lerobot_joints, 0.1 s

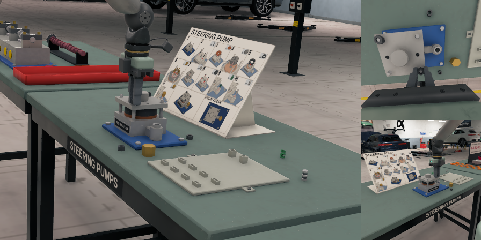R joints 0 22 -1 109 1 49 -1, 518 -3 104, 1 0 -100, -1 -100 0, 16. Torso joints 516. Base. Camera -182 -1392 460, 50 83 -25, 86 -50 7
{"j1.pos": -0.2, "j2.pos": 22.4, "j3.pos": -0.8, "j4.pos": 108.6, "j5.pos": 0.6, "j6.pos": 48.8, "j7.pos": -0.5, "grip.pos": 14, "t1.pos": 515.8, "forward.pos": 0.0, "left.pos": 0.0, "turn_left.pos": 0.0}

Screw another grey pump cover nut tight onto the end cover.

{"j1.pos": -5.1, "j2.pos": 22.8, "j3.pos": -6.7, "j4.pos": 108.2, "j5.pos": 3.6, "j6.pos": 49.6, "j7.pos": 24.9, "grip.pos": 0, "t1.pos": 515.8, "forward.pos": 0.0, "left.pos": 0.1, "turn_left.pos": 0.0}
